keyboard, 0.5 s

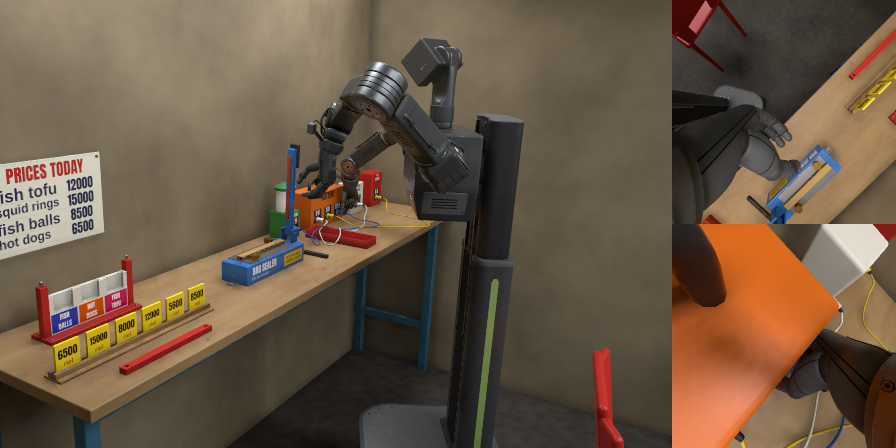R 47 585 2367, -26 90 -35, 30 42 86, 5, tips 10 30 104, 20 51 105, 6 45 105, -9 35 47, -18 35 43. L -72 325 1563, -72 61 33, -45 -77 45, 26, tips 12 -20 105, 20 -59 105, 5 -58 105, -9 -34 56, -18 -33 50. Base. Camera 627, 1 26 97, 100 -4 0

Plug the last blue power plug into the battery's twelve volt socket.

R> d1 f2 s4 x5 L> x1
